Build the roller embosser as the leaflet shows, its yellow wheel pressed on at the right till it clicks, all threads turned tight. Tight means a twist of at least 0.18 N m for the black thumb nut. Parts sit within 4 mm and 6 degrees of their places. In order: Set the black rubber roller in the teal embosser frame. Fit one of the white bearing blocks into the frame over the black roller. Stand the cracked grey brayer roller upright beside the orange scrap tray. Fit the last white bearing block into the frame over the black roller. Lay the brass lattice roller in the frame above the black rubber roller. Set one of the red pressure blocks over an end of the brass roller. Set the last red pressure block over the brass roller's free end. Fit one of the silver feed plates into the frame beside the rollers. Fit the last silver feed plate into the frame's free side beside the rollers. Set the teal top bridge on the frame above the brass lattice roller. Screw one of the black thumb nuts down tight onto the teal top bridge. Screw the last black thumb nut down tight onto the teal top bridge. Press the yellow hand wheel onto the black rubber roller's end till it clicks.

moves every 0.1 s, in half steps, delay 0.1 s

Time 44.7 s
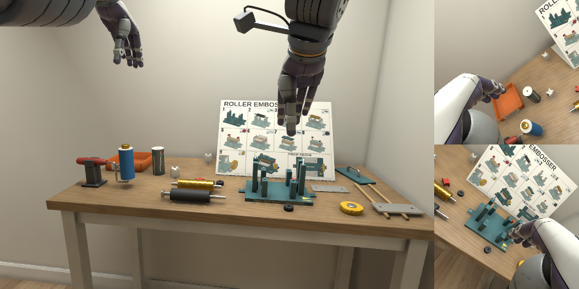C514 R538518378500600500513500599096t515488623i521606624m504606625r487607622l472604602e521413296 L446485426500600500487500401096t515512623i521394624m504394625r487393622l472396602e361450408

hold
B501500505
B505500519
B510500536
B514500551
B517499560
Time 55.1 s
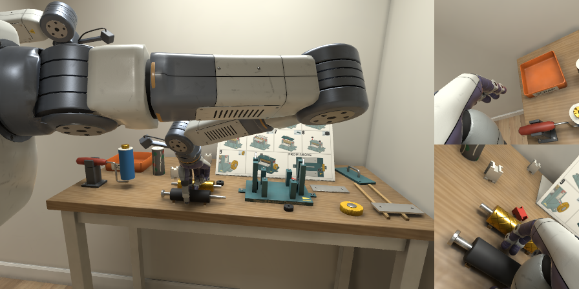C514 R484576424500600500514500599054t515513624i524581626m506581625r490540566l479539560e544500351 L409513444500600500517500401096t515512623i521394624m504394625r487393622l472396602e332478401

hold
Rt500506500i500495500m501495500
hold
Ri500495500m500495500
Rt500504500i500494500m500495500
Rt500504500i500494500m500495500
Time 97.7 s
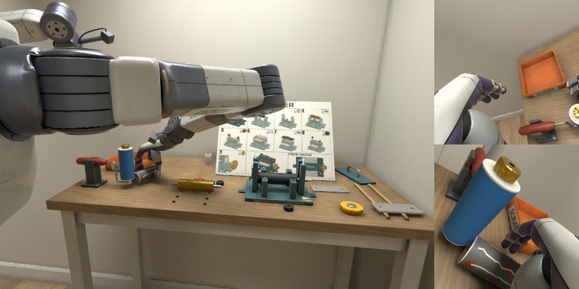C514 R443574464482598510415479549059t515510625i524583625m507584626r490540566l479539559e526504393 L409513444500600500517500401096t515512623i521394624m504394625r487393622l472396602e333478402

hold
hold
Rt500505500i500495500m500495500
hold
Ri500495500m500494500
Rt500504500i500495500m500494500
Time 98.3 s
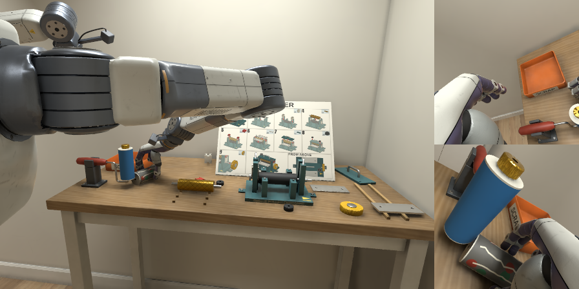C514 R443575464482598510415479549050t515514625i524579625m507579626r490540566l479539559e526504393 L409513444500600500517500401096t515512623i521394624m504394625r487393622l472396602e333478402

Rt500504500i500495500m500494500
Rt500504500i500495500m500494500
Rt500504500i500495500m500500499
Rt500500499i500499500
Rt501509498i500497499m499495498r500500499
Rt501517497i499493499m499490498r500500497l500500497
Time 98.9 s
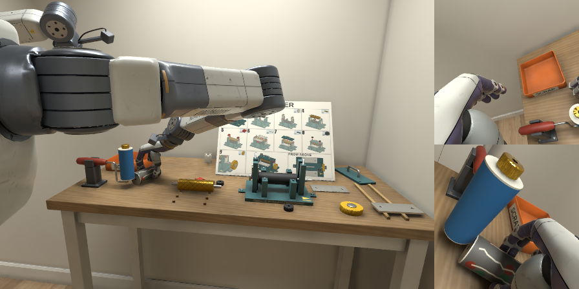C514 R443574464482598511415479549042t515518624i524574625m507575625r490540566l479539559e526504393 L409513444500600500517500401096t515512623i521394624m504394625r487393622l472396602e333478402

Rt502523495i499489498m499487497l501500497
Rr500500497
R504498505t502523495i499489498m500487497r500500497l501501498
R511496513l500500498
R517494523499500497500r500500497l500500498
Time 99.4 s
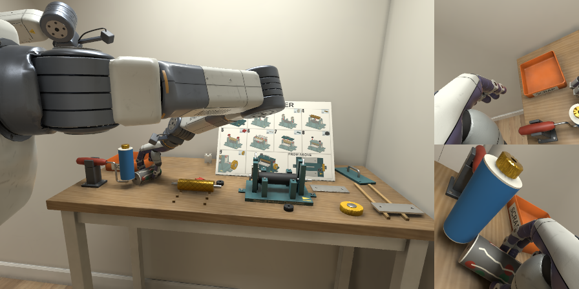C514 R444574465482598511415479549038t515519624i524572625m507572625r490540561l479540555e526504393 L409513444500600500517500401096t515512623i521394624m504394625r487393622l472396602e333478402

R521492529498496495500r500500497l500500498
R520492531495492488500e484490521
R520496531491488479500r500501498l500501498e471482532
R517494532489486474500
R517494532487484473500
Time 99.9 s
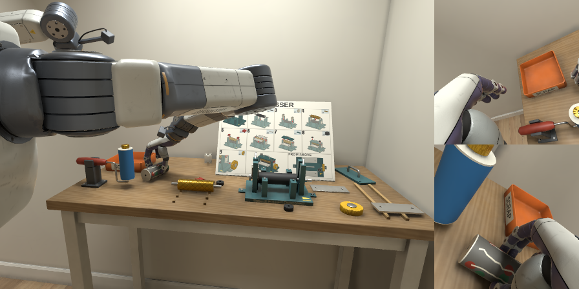C514 R450573473495600504410494543038t515519624i524572625m507572626r490540558l478541552e520502400 L409513444500600500517500401096t515512623i521394624m504394625r487393622l472396602e333478402

R516496529487484473500m499488496r500501499l500501499
R516496529487484473500
R513502523490486476500
R508510515494492486500r499501499
R503512506498496492500
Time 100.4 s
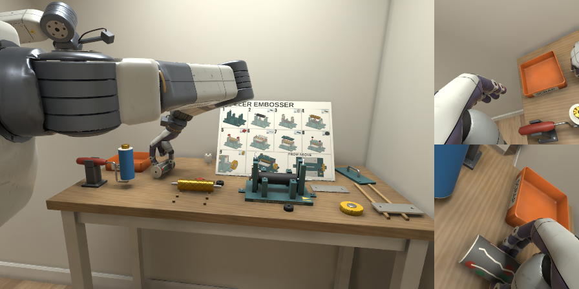C514 R454573479515599495406516531038t515519624i524572625m506572625r490541557l478542551e510500409 L409513444500600500517500401096t515512623i521394624m504394625r487393622l472396602e333478402

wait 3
Rt501518496i499492498m500491497r500501500
Rt500506499i500497499m500497499
R500500500t500499500i500501500m500501500r500499500
Rt500497500i500503500m500503500r500499500
Rt500496500i500505500m500505500
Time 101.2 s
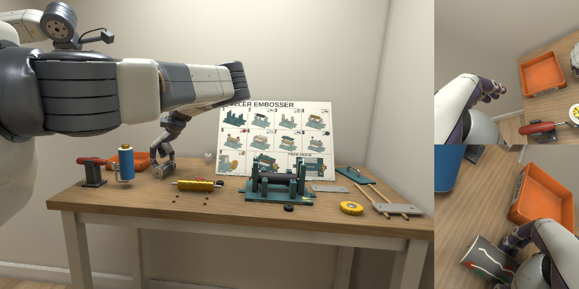C514 R455574479517598495406518530041t515517624i524573625m506573626r490542556l478542551e509500409 L409513444500600500517500401096t515512623i521394624m504394625r487393622l472396602e333478402

Rt500490500i500511500m500511500r500500503l501498502
Rt500493500i500508500m500509500r500499504l501497503
Rt500497500m500505500r500499507l500498505
hold
Rr500500504l500500503
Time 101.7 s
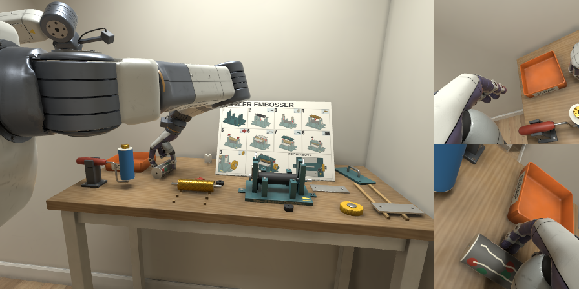C514 R455574479517598495406518530059t515510624i524583625m506584626r490540562l478539556e509500409 L409513444500600500517500401096t515512623i521394624m504394625r487393622l472396602e333478402

Rr500500502
Rr500500502l501500502
hold
Rl500500502
R500498500503500499500l500500501
R500498496514498496500
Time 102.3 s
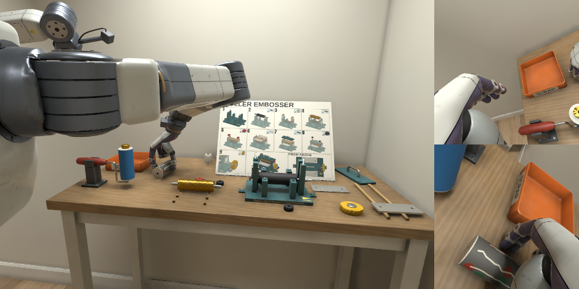C514 R455574479517598495406518530059t515510624i524583625m506584626r490540566l479539559e509500409 L409513444500600500517500401096t515512623i521394624m504394625r487393622l472396602e333478402

R499498490526496494500
R498498487536496492500e533476472
R497498485541496491500
R497500485543494491500
R497502485543494491500
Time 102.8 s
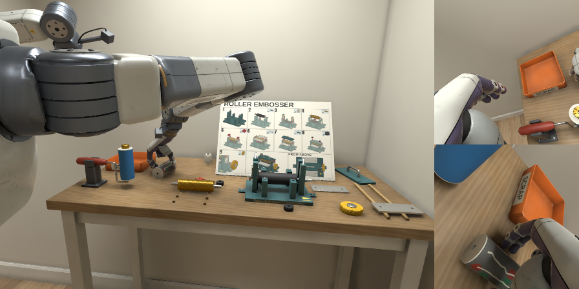C514 R454574477524593527406515532059t515510624i524583625m506584626r490540566l479539559e517495403 L409513444500600500517500401096t515512623i521394624m504394625r487393622l472396602e333478402

R497504485541494491500
R497506485541494491500
R496508486543494491500
R498508487543494491500
R500506491539494491500
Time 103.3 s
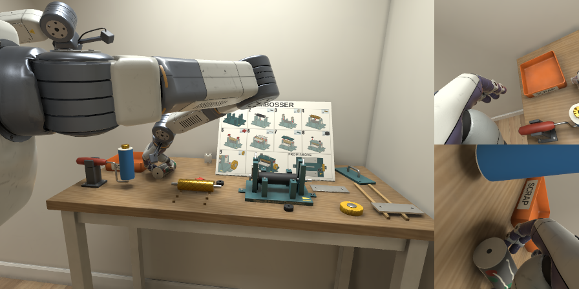C514 R454575475528577557406510532059t515510624i524583625m506584626r490540566l479539559e523499397 L409513444500600500517500401096t515512623i521394624m504394625r487393622l472396602e333478402

R499504493531496494500
R499502497518498496500
hold
R500500500503500499500
R500500500
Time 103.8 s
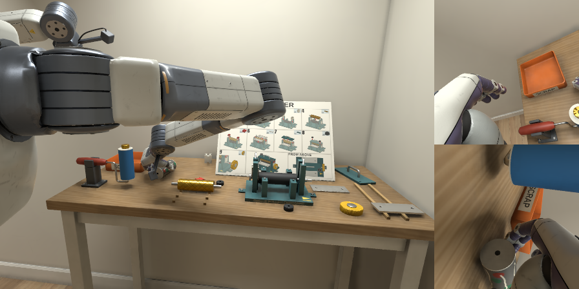C514 R454575474529564571405508532059t515510624i524583625m506584626r490540566l479539559e526507393 L409513444500600500517500401096t515512623i521394624m504394625r487393622l472396602e333478402

hold
Rt500505500i500495500m500495500
hold
Ri500495500m500495500
Rt500504500i500495500m500494500
Rt500504500i500495500m500494500
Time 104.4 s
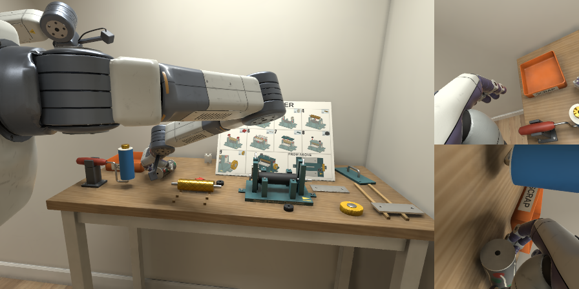C514 R454575474529564571405508532049t515515625i524578625m506578626r490540566l479539559e526507393 L409513444500600500517500401096t515512623i521394624m504394625r487393622l472396602e333478402

Rt500504500i500495500m500494500
Rt500504500i500495500m500494500
Rt500499500i500495500m500497500
Rt500505499i500499500m500498499
Rt501514498i499496499m500494498r500500498l500501498
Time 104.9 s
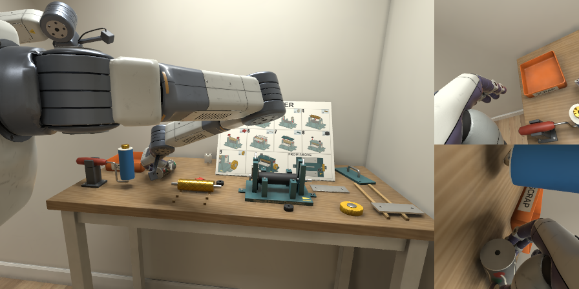C514 R453575474529564571405508532040t515517625i524572626m506571626r490540566l479539559e526507393 L409513444500600500517500401096t515512623i521394624m504394625r487393622l472396602e333478402

Rt502523495i499492498m500491497r500500497l501500497
Rt502524494i499490497m500489496r500500497l501501497
R499492502495500502500t502524494i499488497m500487496r500500497l501501498
R498476504483504507500r500500497l501500498
R496466507474508511500r500500497l500500498
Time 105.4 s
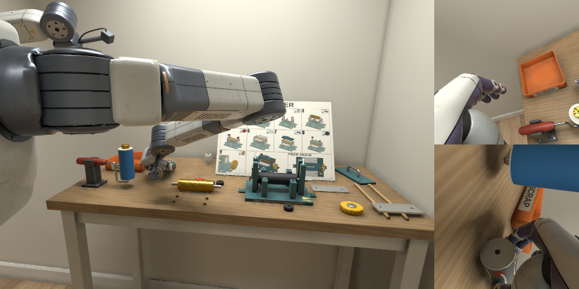C514 R454574474529566569405508532037t515520624i524572625m507571625r490540562l479540556e526505393 L409513444500600500517500401096t515512623i521394624m504394625r487393622l472396602e333478402

R495468509467510514500m499488496r500500497l500500498
R497474510464510517500
R497476510460510519500r500501497l500501498
R499478511460512519500
R496478512460512519500
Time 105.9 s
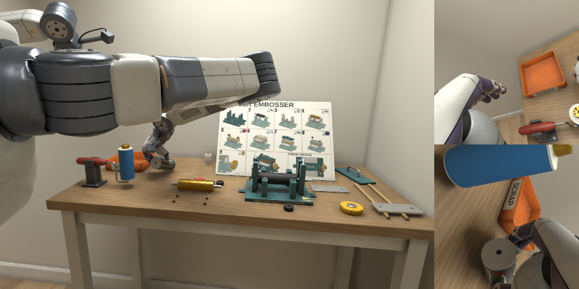C514 R453568475523588543407506537036t516520624i524572625m506571626r490541558l479541553e522494398 L409513444500600500517500401096t515512623i521394624m504394625r487393622l472396602e333478402

R497480510460512519500r500501499l500501499
R497482510462510520500
R497486510462510520500
R497488510461512522500r499501499e480510521
R497492510463512523500e481514519
